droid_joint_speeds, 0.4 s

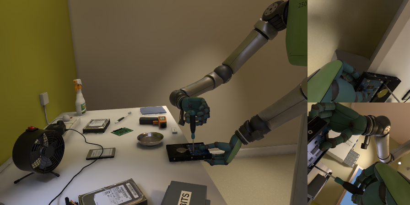R joints 35 23 -45 65 -50 65 -5, 576 -6 138, 60 80 -9, -80 60 2, 13, tips 13 31 125, 21 59 125, 3 59 124, -12 66 122, -27 70 109. L joints 63 15 -126 87 -8 -52 -80, 527 -25 4, 84 -54 -6, -4 -18 98, 11, tips 16 -30 126, 22 -57 124, 4 -55 122, -12 -53 120, -28 -62 109. Camera 878 607 373, -25 -94 -24, -96 27 -4

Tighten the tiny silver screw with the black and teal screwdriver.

[-0.46, 0.11, 0.11, 0.75, -0.28, -1.18, 0.27, 1.00, 0.000, 0.000, 0.000, 0.000, 0.000, 0.000, 0.000, 0.000, 0.000, 0.000, 0.000, 0.000, 0.000, 0.000, 0.000, 0.00, 0.00, 0.00, 0.00, 0.00, 0.00, 0.00, 1.00, 0.002, -0.001, -0.001, 0.000, 0.000, 0.000, 0.000, 0.000, 0.000, 0.001, 0.004, 0.000, 0.000, 0.000, 0.000]
